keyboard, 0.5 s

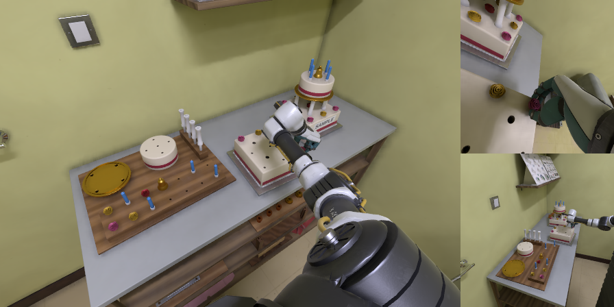R 283 603 646, 1 100 1, 95 -2 31, 19, tips 15 28 124, 24 63 125, 6 61 125, -10 43 56, -22 42 51. Base. Head -41 44. Camera 717, 0 70 72, 100 0 0

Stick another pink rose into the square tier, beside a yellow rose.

> f1 x2 thumb -1 -16 4 index 1 9 3 middle 1 8 3
